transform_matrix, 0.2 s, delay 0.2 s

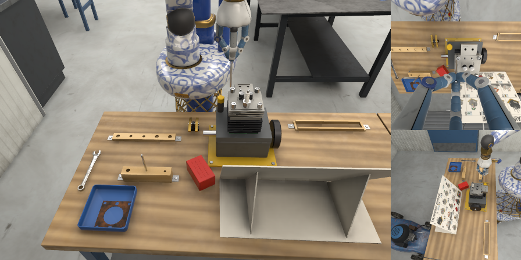R 355 248 1085, 0 1 -100, 31 95 1, 0, tips 0 -7 146, 6 4 146, -8 5 146. Base. Camera 1024 341 1450, -68 -22 -70, -26 96 -4
matrix: -0.951 0.311 0.002 0.355 0.311 0.950 0.009 0.248 0.001 0.009 -1.000 1.085; gripper: 0.000; thumb: 0.000 -0.007 0.146; index: 0.006 0.004 0.146; middle: -0.008 0.005 0.146
base: 0.000 0.000 0.000

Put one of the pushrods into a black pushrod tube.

matrix: -0.951 0.310 -0.006 0.302 0.310 0.951 0.010 0.287 0.009 0.008 -1.000 1.082; thumb: 0.000 0.005 0.140; index: -0.009 -0.004 0.135; middle: 0.008 -0.004 0.136
